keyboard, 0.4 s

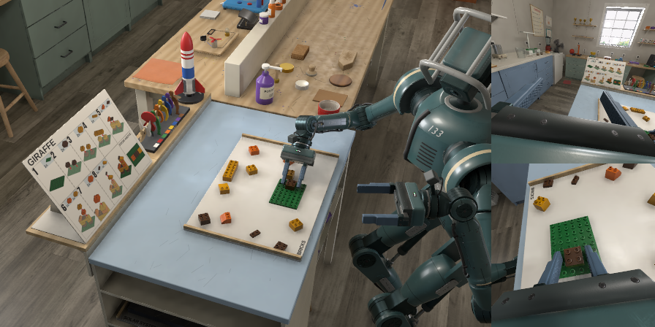R 175 1185 1408, -25 68 -69, -94 0 34, 44. L 284 824 910, -99 7 8, 9 13 99, 110. Base. Camera 1221, 1 62 79, 100 -2 0

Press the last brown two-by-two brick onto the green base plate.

R> d1 r7 w3 z4
